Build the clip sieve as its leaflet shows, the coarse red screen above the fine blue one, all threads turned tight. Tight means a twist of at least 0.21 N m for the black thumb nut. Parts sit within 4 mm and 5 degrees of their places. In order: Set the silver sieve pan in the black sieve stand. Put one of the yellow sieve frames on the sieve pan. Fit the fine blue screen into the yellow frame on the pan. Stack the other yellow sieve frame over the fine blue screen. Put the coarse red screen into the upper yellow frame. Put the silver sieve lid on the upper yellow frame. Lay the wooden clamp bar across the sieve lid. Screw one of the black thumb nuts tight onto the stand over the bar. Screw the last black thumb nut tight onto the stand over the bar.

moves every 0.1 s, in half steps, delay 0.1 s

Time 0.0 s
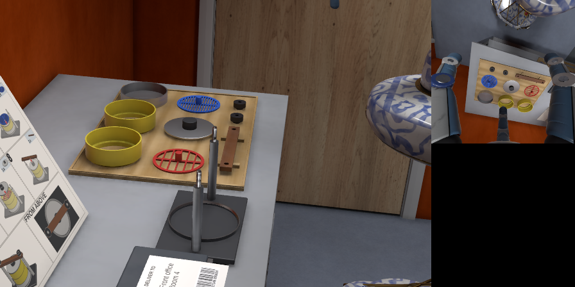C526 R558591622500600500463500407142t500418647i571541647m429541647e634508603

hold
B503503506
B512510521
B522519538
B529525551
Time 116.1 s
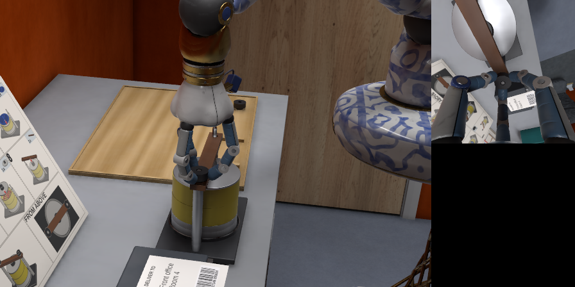C526 R504627485500600500538500408023t500480645i517510646m483509645e558552545

R500500503500604500500
R500500500500604500500
R500498500500604500500
R500498500500604500500
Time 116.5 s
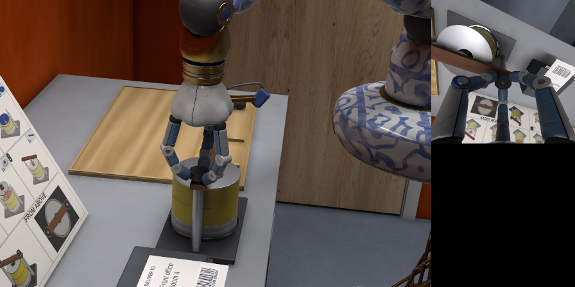C526 R504627485500600500462500408023t500480645i517510646m483509645e560551542

R500500503500604500500
R500500503500602500500
R500500503500602500500
R500500503500602500500
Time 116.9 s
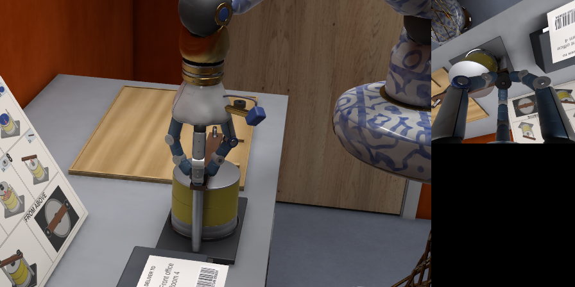C526 R504627485500600501407500462023t500481645i517510646m483509645e562551540

R500500503500604500500
R500500503500606500500
R500500503500604500500
R500500503500604500500
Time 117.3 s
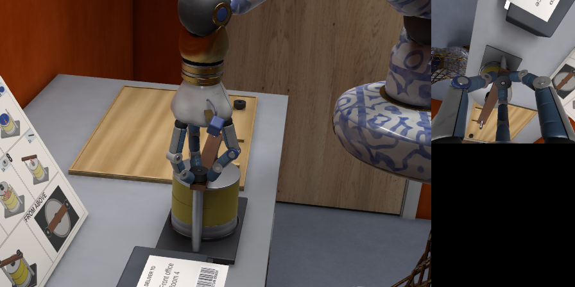C526 R504627485500600500408500539023t500480645i517510646m483509645e564551538

R500500503500604500500i481489489m519491490
R500500503500602500500
R500500503503602500500
R500500503501604498500
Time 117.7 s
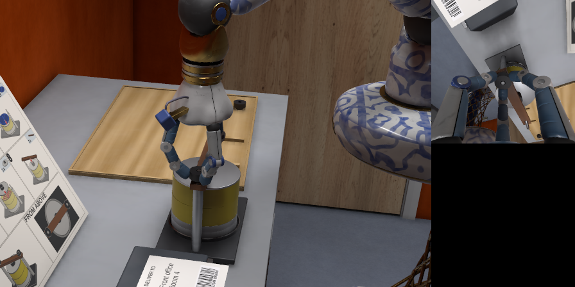C526 R504627485500600499463501593023t500480645i517509646m483510645e567551535

R499500502500596500500t500511495i485493492m514493493
R499500502502554501500t500504499i494497498m505497498
R499500502502510501500t500499500i501500500m499500500
R500500503500480500500t500499500i501500500m499501500
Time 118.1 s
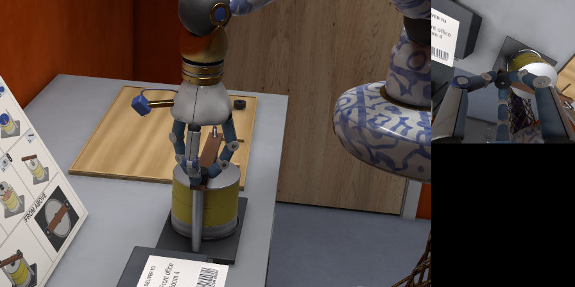C526 R504627485500600500525500597024t500480646i517510646m483510646e568552533

R500500503500460500500t500498500i502501500m499501500
R500502500500432500500t500498500i502501500m499502500
R500500500500406500500t500496500i505503500m496503500
R500498500500396500500t500495500m495503500
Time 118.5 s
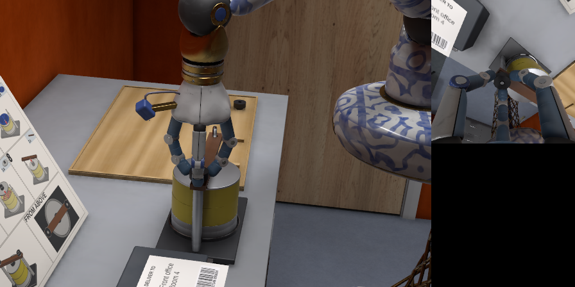C526 R504627485500600500495500600029t500477646i519510646m481511646e567551534

R500498500500394500500i504503500
R500500500500394500500
R501500498500394500500
R500498500500394500500
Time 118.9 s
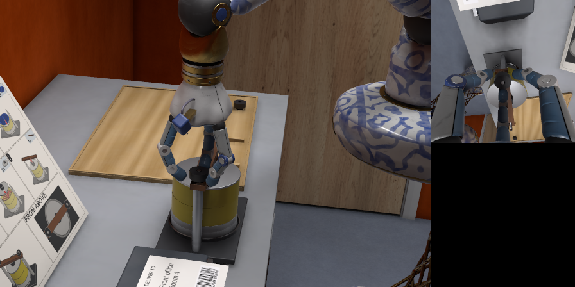C526 R504627485500600500425500566039t500472646i524513646m476513646e565551537

R500498500500394500500
R500500500500392500500
R500500500500392500500
R502500501500392500500
